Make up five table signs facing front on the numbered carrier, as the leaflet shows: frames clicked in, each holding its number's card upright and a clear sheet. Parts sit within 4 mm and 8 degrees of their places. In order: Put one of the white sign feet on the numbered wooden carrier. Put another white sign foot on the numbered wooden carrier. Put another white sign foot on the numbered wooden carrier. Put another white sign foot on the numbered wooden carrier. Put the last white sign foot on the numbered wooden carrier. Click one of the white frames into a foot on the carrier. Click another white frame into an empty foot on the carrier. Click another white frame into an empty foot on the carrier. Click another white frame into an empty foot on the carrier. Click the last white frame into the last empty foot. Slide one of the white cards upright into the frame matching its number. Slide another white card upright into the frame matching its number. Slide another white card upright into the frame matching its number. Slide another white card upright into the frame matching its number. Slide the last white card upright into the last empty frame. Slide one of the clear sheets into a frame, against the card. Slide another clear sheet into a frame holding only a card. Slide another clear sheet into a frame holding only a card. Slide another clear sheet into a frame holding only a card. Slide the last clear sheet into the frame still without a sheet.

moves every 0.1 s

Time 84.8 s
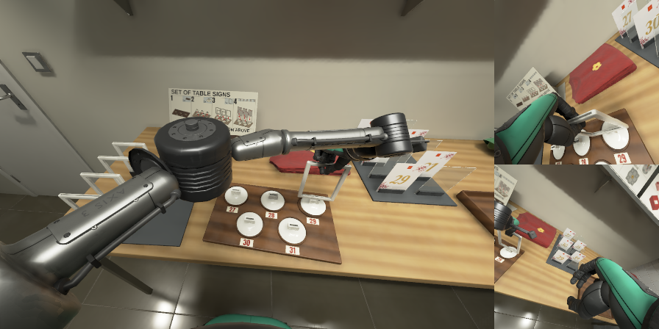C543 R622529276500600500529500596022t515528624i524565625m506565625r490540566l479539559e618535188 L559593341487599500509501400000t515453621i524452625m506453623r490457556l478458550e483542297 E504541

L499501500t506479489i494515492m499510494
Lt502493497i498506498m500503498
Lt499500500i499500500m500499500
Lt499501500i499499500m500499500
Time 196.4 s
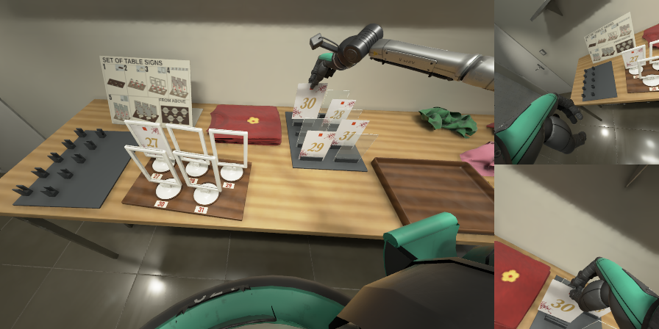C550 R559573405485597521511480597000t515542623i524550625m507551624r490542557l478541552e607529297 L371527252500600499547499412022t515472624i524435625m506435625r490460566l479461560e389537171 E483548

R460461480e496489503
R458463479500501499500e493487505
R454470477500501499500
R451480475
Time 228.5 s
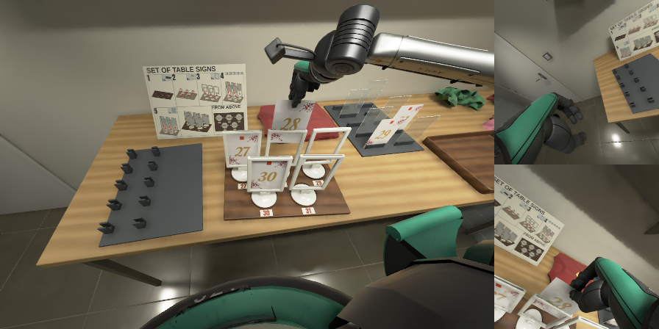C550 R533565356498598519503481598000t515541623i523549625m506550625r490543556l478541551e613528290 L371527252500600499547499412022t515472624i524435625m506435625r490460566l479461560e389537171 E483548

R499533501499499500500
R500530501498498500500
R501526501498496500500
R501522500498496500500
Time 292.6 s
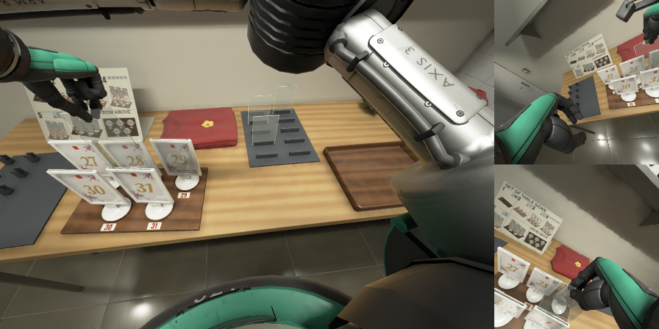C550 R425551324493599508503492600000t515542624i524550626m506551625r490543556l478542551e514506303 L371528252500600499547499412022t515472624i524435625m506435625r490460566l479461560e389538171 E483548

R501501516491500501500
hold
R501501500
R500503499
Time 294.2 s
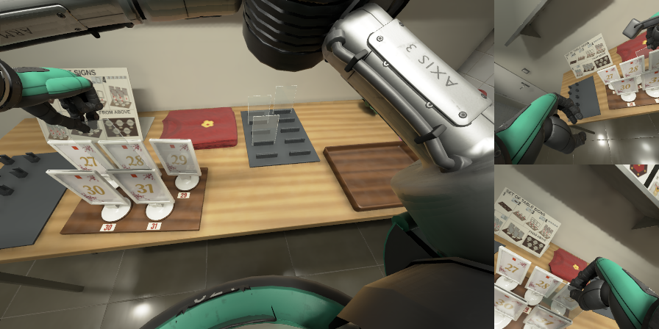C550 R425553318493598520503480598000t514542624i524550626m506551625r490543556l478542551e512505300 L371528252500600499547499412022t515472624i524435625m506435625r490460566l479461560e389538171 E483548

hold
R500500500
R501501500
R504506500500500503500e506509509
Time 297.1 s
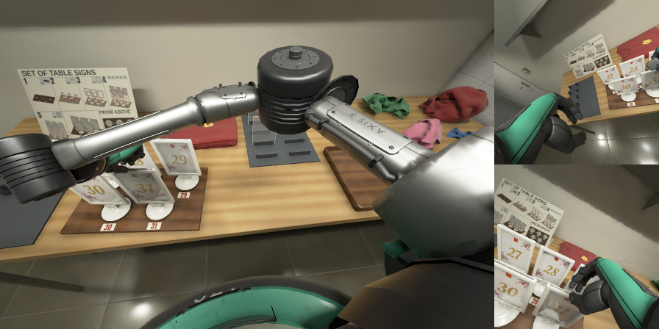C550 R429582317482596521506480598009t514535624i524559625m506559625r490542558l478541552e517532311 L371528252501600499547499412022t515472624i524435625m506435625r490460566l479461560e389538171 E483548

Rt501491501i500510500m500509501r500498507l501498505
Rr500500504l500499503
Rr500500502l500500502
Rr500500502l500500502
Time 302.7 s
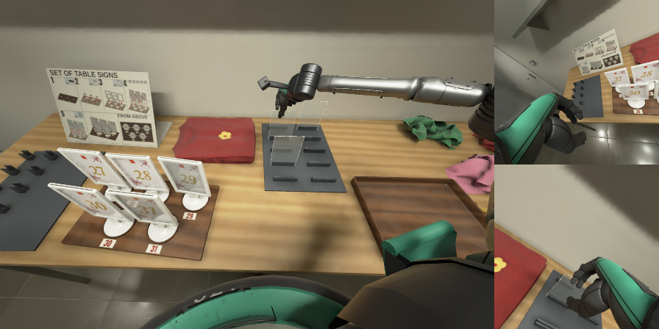C550 R534592392495598520504480598023t515528625i524566625m507565625r491540566l479539559e600533304 L371528252501600499547499412022t515472624i524435625m506435625r490460566l479461560e389538171 E483548

R545501532501500498500
R545503532500500498500
R545501533
R544500532500501498500
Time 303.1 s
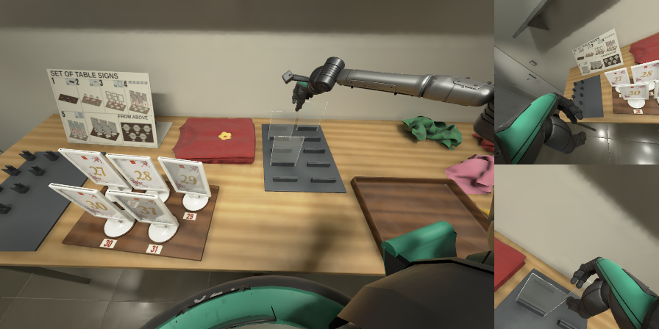C549 R552593405497598520503480598023t515528625i524566625m507565625r491540566l479539559e601533302 L371528252500600499547499412022t515472624i524435625m506435625r490460566l479461560e389538171 E483548

R545501532501501497500
R543501531501501497500
R542501530
R537501526
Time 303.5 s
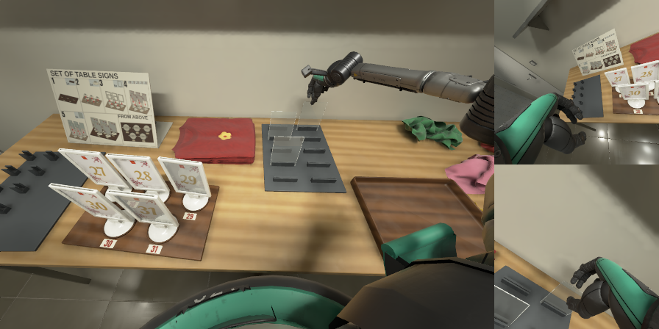C549 R570594417500598520503480598023t515528625i524566625m507565625r491540566l479539559e598534305 L371528252500600499547499412022t515472624i524435625m506435625r490460566l479461560e389538171 E483548

R528501520
R517500512
R508500506
hold
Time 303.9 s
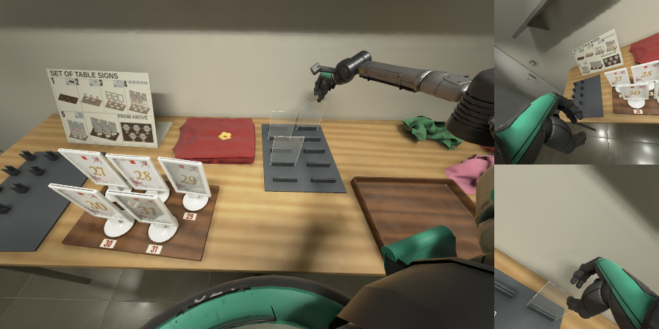C550 R576594422500598520503480598023t515528625i524566625m507565625r491540566l479539559e595535307 L371528252500600499547499412022t515472624i524435625m506435625r490460566l479461560e389538171 E483548

hold
hold
hold
R500510502500499499500
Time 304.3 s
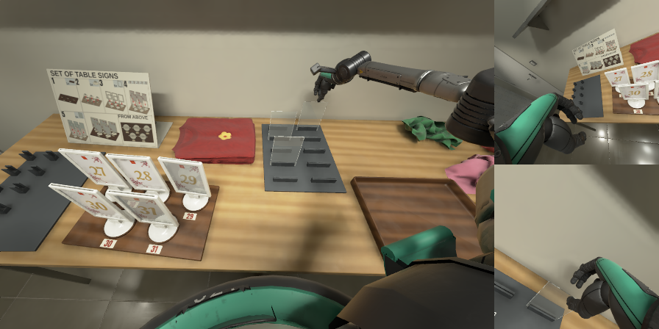C549 R576594422500598520503480598023t515528625i524566625m507565625r491540566l479539559e595536307 L371528252500600499547499412022t515472624i524435625m506435625r490460566l479461560e389538171 E483548

R499519504t500503500i500498500m500497500
R499524504t500506500i500496500m500495500
R499520503i500496500m500494500
R500513501t500505500i500495500m500494500
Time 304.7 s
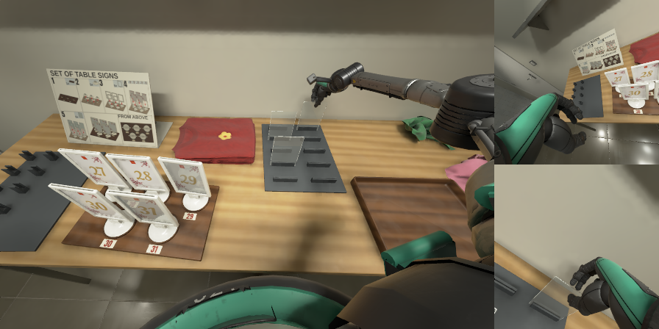C550 R576603423501598520502480598013t515533625i524562625m507560626r491540566l479539559e592539309 L371528252500600499547499412022t515472624i524435625m506435625r490460566l479461560e389538171 E483548

Rt500505500i500495500m500494500
Rt500505500i500495500m500494500
Rt500505500i500495500m500494500
Rt500505500i500495500
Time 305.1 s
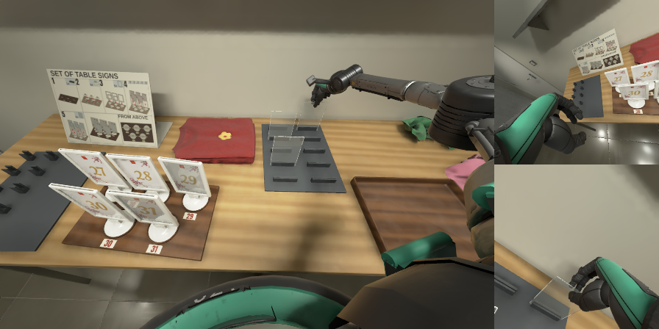C549 R576603423501598520502480598000t515539625i524555626m507553626r491540566l479539559e592539309 L371528252500600499547499412022t515472624i524435625m506435625r490460566l479461560e389538171 E483548

Rt500505500i500495500
Rt500509496i499496498m499495497r500500499
Rt503526487i497489494m498486491r500500497l500500498
Rt506540475i495482490m497478486
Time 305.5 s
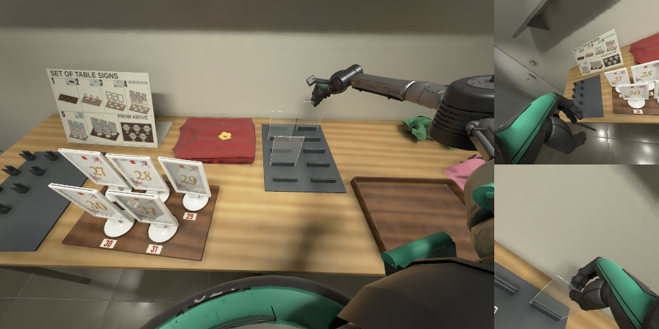C549 R576603423501598520502480598000t515542624i523552624m506552625r491540564l479539558e592539309 L371528252500600499547499412022t515472624i524435625m506435625r490460566l479461560e389538171 E483548

Rt507543472i495480489m497477485r500500497l501500497
Rt507541473r500500497
Rl501500498
Rm497477484r500500497l500500498
R500498500l500500498
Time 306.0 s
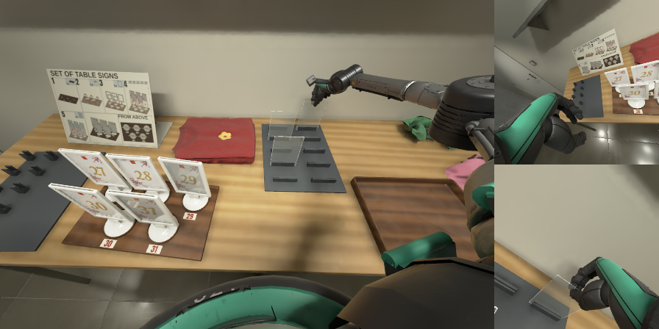C549 R576603423501598520502480598000t515543623i524552624m507552625r491540561l479539555e592539309 L371528252500600499547499412022t515472624i524435625m506435625r490460566l479461560e389538171 E483548

R500491499r499500497l500500498
R501482499
R501475500r500501498l500501498
R500473500499500500500e503485498
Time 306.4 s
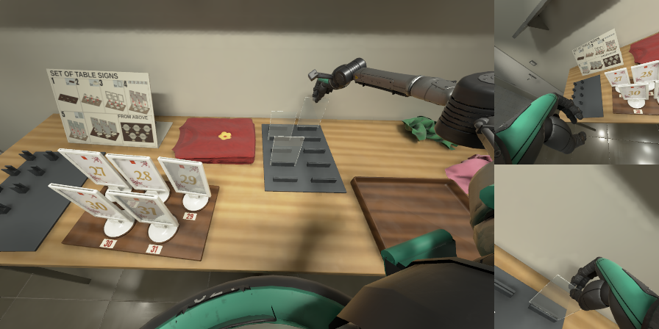C550 R576597423501598520502480598000t515543623i524552624m506551625r490540558l479540553e593537308 L371528252500600499547499412022t515472624i524435625m506435625r490460566l479461560e389538171 E483548

R500476500e502487499
R500480500r499501499l500501499
R500488500
hold
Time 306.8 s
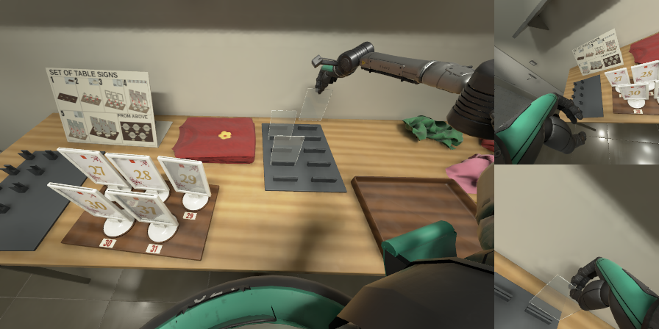C550 R576589423501598520502480598000t515543623i524552624m506551625r490541557l478541551e594533308 L371527252501600499547499412022t515472624i524435625m506435625r490460566l479461560e389538171 E483548

Rr500502499l500501500
hold
hold
R493487495
R486474489
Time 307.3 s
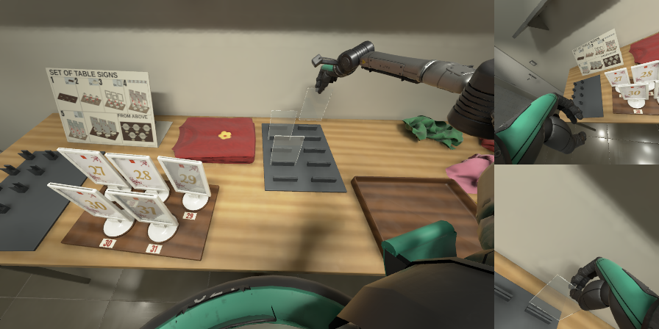C550 R575588422501598519502481598000t515543623i524552624m506551625r490543556l478542551e595532307 L371527252500600499547499412022t515472624i524435625m506435625r490460566l479461560e389538171 E483548

R479461483501499499500
R475458479
R472455477500498499500
R471457476
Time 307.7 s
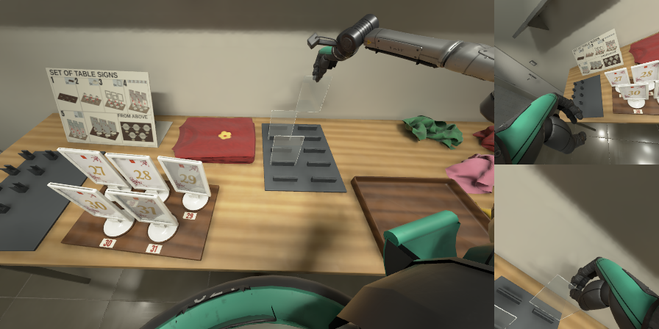C550 R566571415502598521501479598000t515543623i524552624m506551625r490543556l478542551e600526303 L371527252501600499547499412022t515472624i524435625m506435625r490460566l479461560e389538171 E483548

R467465473499498500500
R463475470
R458486467500498499500
R455493465500497498500
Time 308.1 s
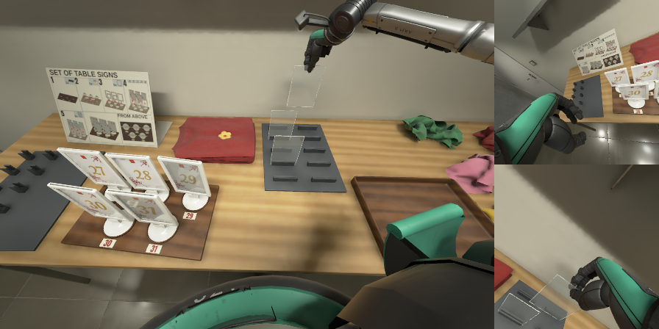C550 R551560403502598521498479598000t515543623i524552624m506551625r490543556l478542551e602523301 L371527252500600499547499412022t515472624i524435625m506435625r490460566l479461560e389538171 E483548

R454497464500497498500
R454498464499497499500e496492502
R455499464499497499500
R456499465500496498500
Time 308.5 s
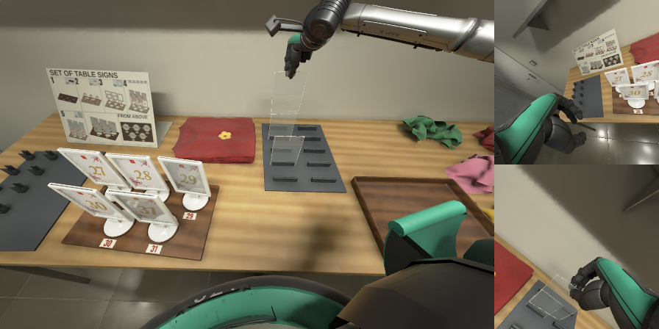C550 R533560389503598522494479597000t515543623i524552624m506551625r490543556l478542551e601521301 L371528252500600499547499412022t515472624i524435625m506435625r490460566l479461560e389538171 E483548

R460500469
R467499475t506540474m497476483
R481499485
R493500494
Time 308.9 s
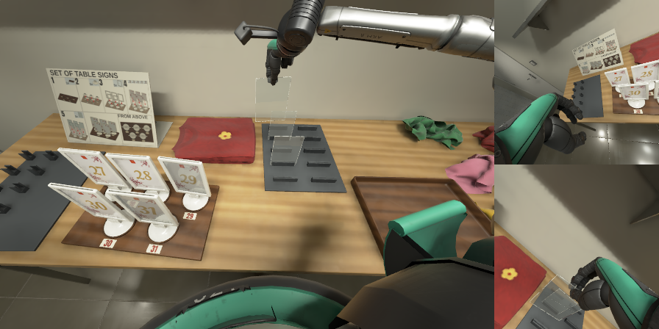C550 R520559379504597522491478597000t515543623i524552624m506551625r490543556l478542551e597519304 L371528252501600499547499412022t515472624i524435625m506435625r490460566l479461560e389538171 E483548

hold
hold
R500500500
hold
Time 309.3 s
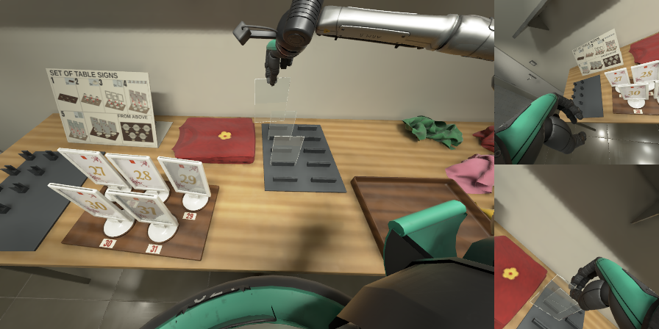C550 R520559379504597522491478597000t515543623i524552624m506551625r490543556l478542551e597519304 L371528252500600499547499412022t515472624i524435625m506435625r490460566l479461560e389538171 E483548

B500504497
B499511491
B498520484
R497499499500500500500 B497527478
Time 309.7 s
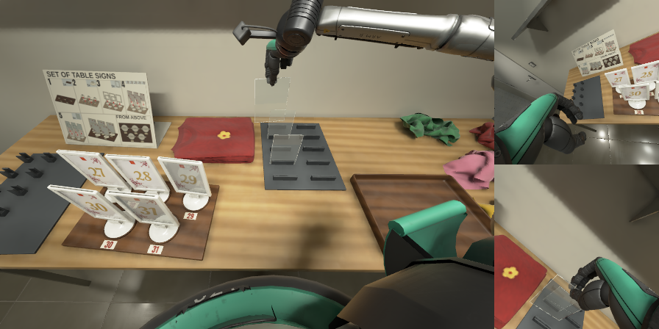C550 R520560379504598522491479597000t515543623i524552624m506551625r490543556l478542551e596519304 L371527252500600498547499412022t515472624i524435625m506435625r490460566l479461560e388538170 E483548

R496498498 B497535472
B497541467
B497546463
B497549460
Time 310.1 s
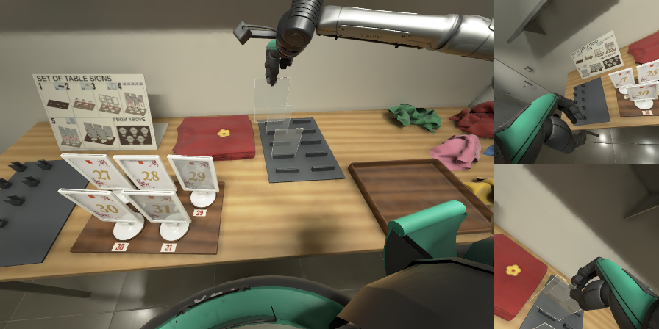C549 R520559379504598522491479597000t515543623i524552624m506551625r490543556l478542551e597519305 L371528252500600499547499412022t515472624i524435625m506435625r490460566l479461560e389538171 E483548

B496552458
B496553457
B496553458
B497551460
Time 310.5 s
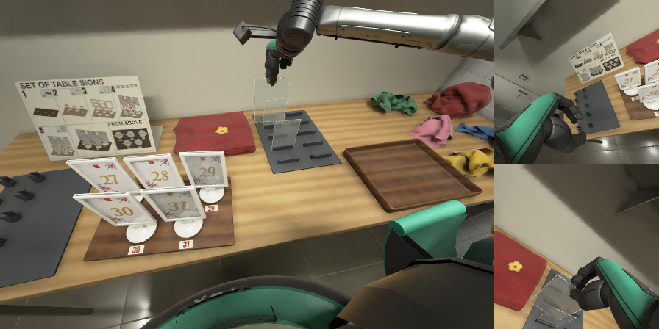C549 R520559379504598522491479597000t515543623i524552624m506551625r490543556l478542551e597519305 L371528252500600499547499412022t515472624i524435625m506435625r490460566l479461560e389538171 E483548

B497547463
B497542466
B497536471
B497529476
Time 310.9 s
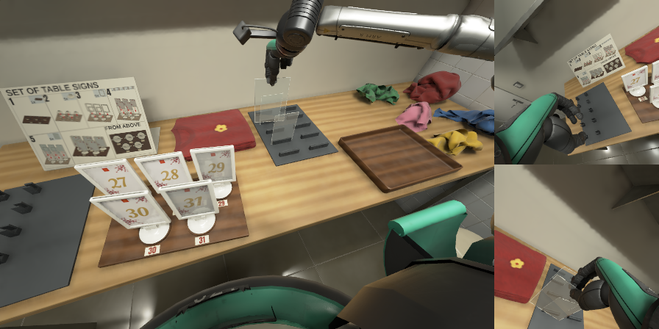C550 R520559379504598522491479597000t515543623i524552624m506551625r490543556l478542551e598519304 L371528252501600499547498412022t515472624i524435625m506435625r490460566l479461560e390538171 E483548

B498520483
B499512490
hold
hold
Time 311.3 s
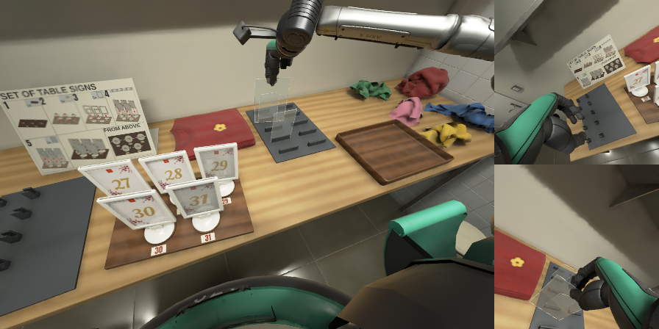C549 R520559379504597522491479597000t515543623i524552624m506551625r490543556l478542551e597519305 L371528252501600499547499412022t515472624i524435625m506435625r490460566l479461560e390538171 E483548

hold
hold
hold
hold
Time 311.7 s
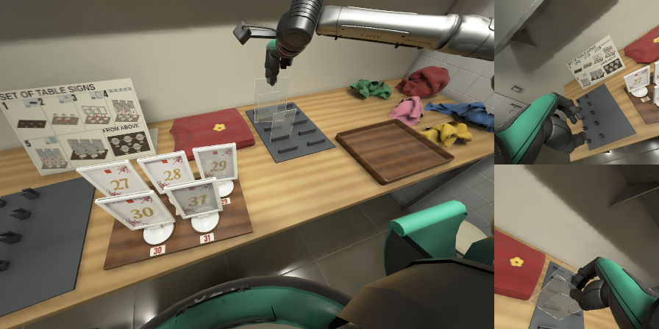C550 R520559379504598522491479597000t515543623i524552624m506551625r490543556l478542551e597519304 L371528252500600499547499412022t515472624i524435625m506435625r490460566l479461560e389538171 E483548

hold
hold
hold
R489497492500499500500
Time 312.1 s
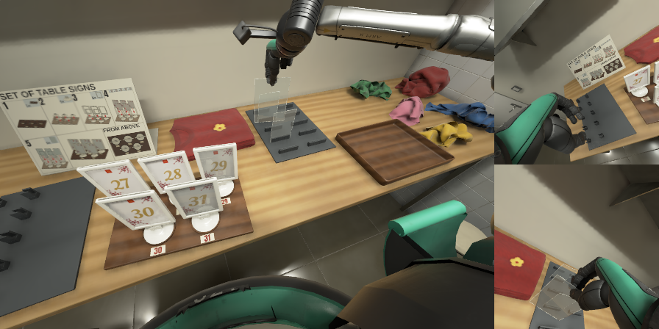C550 R520559379504598522491479597000t515543623i524552624m506551625r490543556l478542551e597519304 L371528252500600499547499412022t515472624i524435625m506435625r490460566l479461560e389538171 E483548

R475493484500498499500
R460489476500497499500
R454487472500497499500
R451487469500497499500t506540475i495481490m497475482
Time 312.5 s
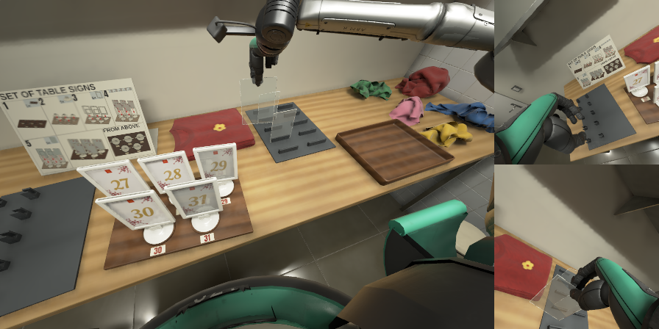C550 R507556371504597522488479597000t515543623i524552624m506551625r490543556l478542551e590516308 L371528252500600499547499412022t515472624i524435625m506435625r490460566l479461560e389538171 E483548

R451487468501496498500
R451487469501496498500e462482511
R451487469500496499500
R451486469500497499500
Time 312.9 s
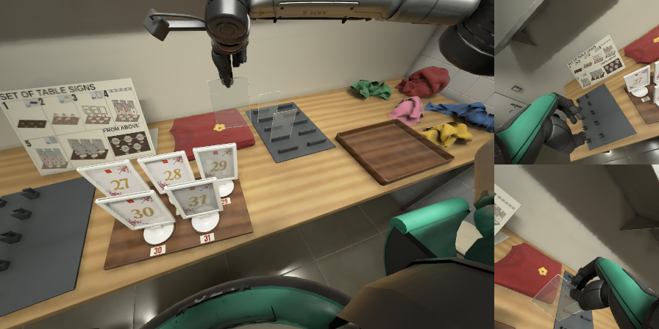C550 R487551358505597523482478596000t515543623i523552624m506551625r490543556l478542551e574510313 L371528252500600499547499412022t515472624i524435625m506435625r490460566l479461560e389538171 E483548

R450487469500496499500
R450487469500496499500
R451487469500496499500
R452486469500496499500
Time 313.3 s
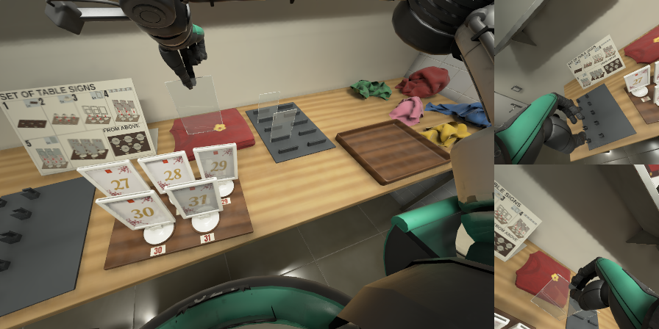C550 R467546346506597524477478595000t515543623i523552624m506551625r490543556l478542551e556505314 L371528252500600499547499412022t515472624i524435625m506435625r490460566l479461560e389538171 E483548

R452487469500496499500
R452488469501496499500
R454490470501496499500
R463494477
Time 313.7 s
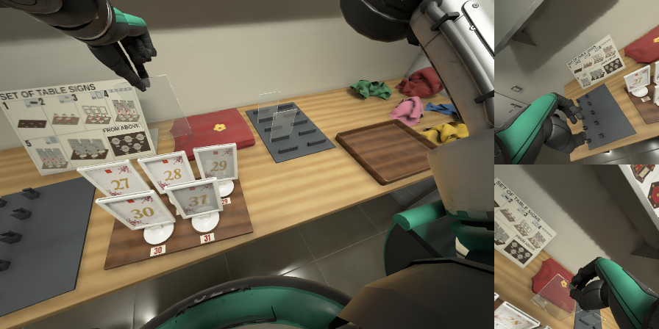C550 R448541333506597525472478593000t515543623i523552624m506551625r490543556l478542551e537501311 L371528252500600499547499412022t515472624i524435625m506435625r490460566l479461560e389538171 E483548

R476499485
R489501493
hold
hold
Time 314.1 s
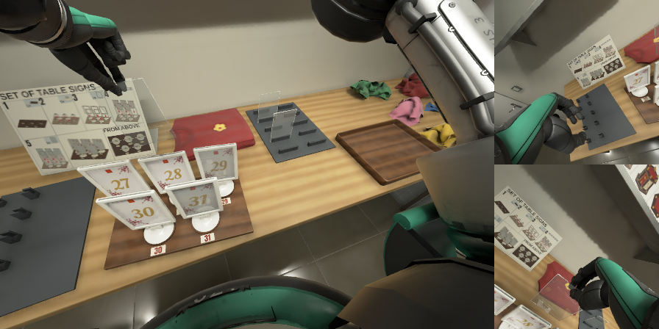C550 R441541329506597525471478593000t515543623i523552624m506551625r490543556l478542551e530501309 L371528252500600499547499412022t515472624i524435625m506435625r490460566l479461560e389538171 E483548

hold
hold
hold
hold
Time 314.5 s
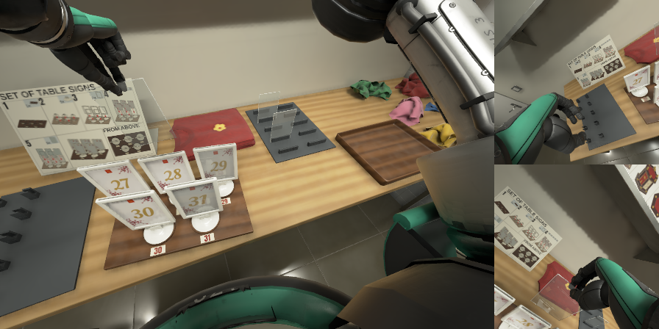C550 R441541329506597525471478593000t515543623i523552624m506551625r490543556l478542551e530501309 L371528252501600499547499412022t515472624i524435625m506435625r490460566l479461560e389538171 E483548

hold
hold
R502507496499496499500
R504514492499493499500
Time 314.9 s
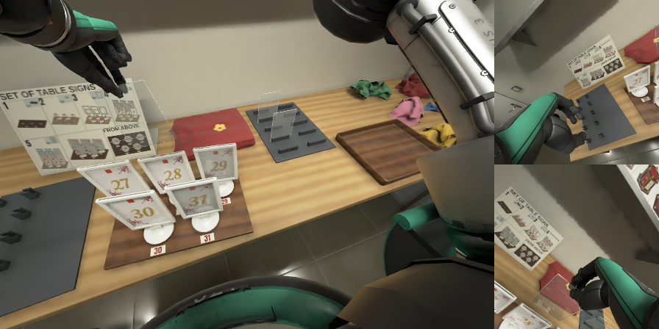C550 R441543329506597524468479592000t515543623i523552624m506551625r490543556l478542551e531501309 L371528252501600499547499412022t515472624i524435625m506435625r490460566l479461560e389538171 E483548

R503517494
R501514499499498500500
R500509501
R500503501
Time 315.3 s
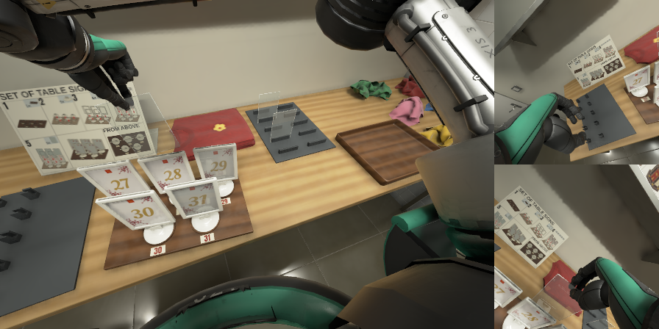C550 R442547328505597524465480591000t515543623i523552624m506551625r490543556l478542551e533503311 L371528252501600499547499412022t515472624i524435625m506435625r490460566l479461560e389538171 E483548

Rt505539475
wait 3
R500500500
R499502501
R499504502
